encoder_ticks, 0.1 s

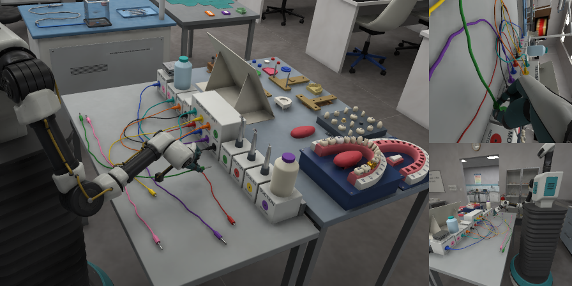R joints 1 26 104 49 -55 -84, 506 -306 75, 64 -22 -74, 33 95 0, 1, tips 15 36 124, 16 58 126, 7 45 63, -10 43 56, -22 42 51. Torso joints 430. Base. Camera -345 -1169 1022, 60 56 -57, 73 -68 9
2063,2343,3236,2605,1426,1091,1,15,36,124,16,58,126,7,45,63,-10,43,56,-22,42,51,430,0,0,2048

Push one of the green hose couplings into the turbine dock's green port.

2187,2305,3090,2681,1363,933,0,18,60,114,20,34,115,7,45,63,-11,44,55,-22,42,51,430,0,0,2048
